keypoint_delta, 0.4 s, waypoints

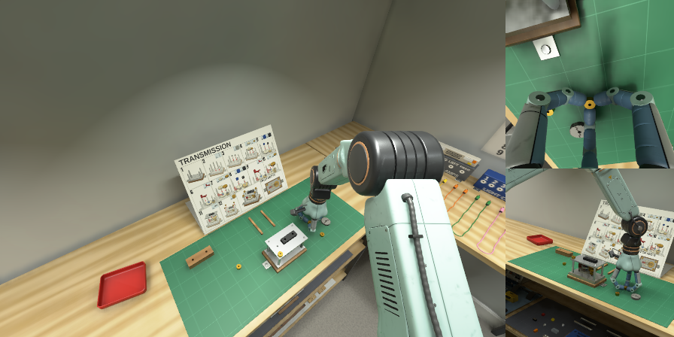R 223 723 496, -1 100 0, 13 0 99, 14, tips 0 -14 133, 13 8 133, -13 8 133. Base. Camera 724, 0 66 75, 100 0 0

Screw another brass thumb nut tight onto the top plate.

R500500500502500514498500487t500504497i494497496m506497496 B500500500
